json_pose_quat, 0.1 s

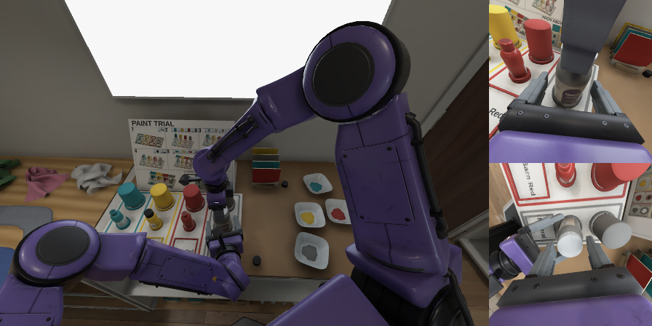R 452 -126 147, 0 0 -100, 92 -40 0, 59. L 438 -122 78, 90 -24 -37, -26 -97 0, 82. Base. Camera 123 -39 683, 63 -33 -71, -47 -88 0
{"right": {"position": [0.452, -0.126, 0.147], "rotation": [0.000, -0.838, -0.546, 0.001], "gripper": 0.059}, "left": {"position": [0.438, -0.122, 0.078], "rotation": [0.073, 0.822, -0.109, 0.554], "gripper": 0.082}, "base": [0.000, 0.000, 0.000]}

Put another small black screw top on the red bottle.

{"right": {"position": [0.437, -0.131, 0.167], "rotation": [0.002, -0.787, -0.617, 0.007], "gripper": 0.056}, "left": {"position": [0.399, -0.099, 0.099], "rotation": [0.069, 0.821, -0.101, 0.558], "gripper": 0.061}}
